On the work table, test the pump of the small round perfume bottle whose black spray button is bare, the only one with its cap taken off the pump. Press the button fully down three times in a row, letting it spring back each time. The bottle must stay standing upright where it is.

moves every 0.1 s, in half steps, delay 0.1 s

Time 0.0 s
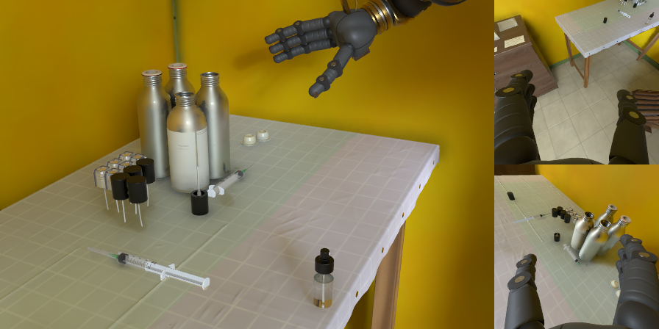C524 R516560496415547476460473588126t500425645i523574647m500574647r477574647e589488441 L505539181450558565584513553126t500576645i523426647m500426647r477426647e604506193

hold
Rt500507503i500496502m500496502r500496502
Rt500532510i500481507m500481507r500481507
Rt500566508i500458510m500458510r500458510
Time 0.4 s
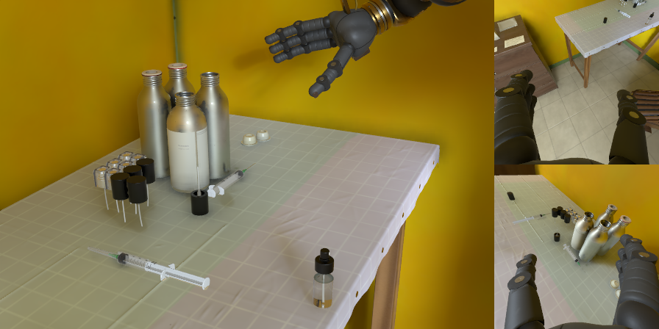C524 R516560496415547476460473588126t500425645i523573647m500573647r477573647e589488441 L505539181450558565584513553126t500576645i523426647m500426647r477426647e604506193

Rt500592493i500447507m500447507r500447507
Rt500591475i500451502m500451502r500451502
